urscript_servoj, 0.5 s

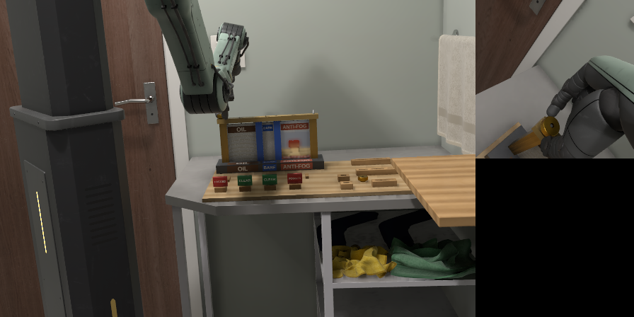R joints -44 32 84 16 -82 -25, 512 520 197, 2 1 -100, 32 95 1, 16, tips 15 30 148, 25 78 150, 8 53 85, -13 50 75. Torso joints 721. Base. Camera -390 -937 444, 53 82 -23, 83 -56 -7
servoj([-0.7690, 0.5502, 1.4744, 0.2793, -1.4252, -0.4365])
rq_move(219)
set_thumb([0.015, 0.030, 0.148])
set_index([0.025, 0.078, 0.150])
set_middle([0.008, 0.053, 0.085])
set_ring([-0.013, 0.050, 0.075])
set_torso([0.721])
set_base([0.000, 0.000, 0.0000])

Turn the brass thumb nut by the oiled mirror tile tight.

servoj([-0.7690, 0.5504, 1.4737, 0.2789, -1.4244, -0.4364])
rq_move(255)
set_thumb([0.012, 0.050, 0.147])
set_index([0.031, 0.057, 0.147])
set_base([0.000, 0.000, -0.0005])
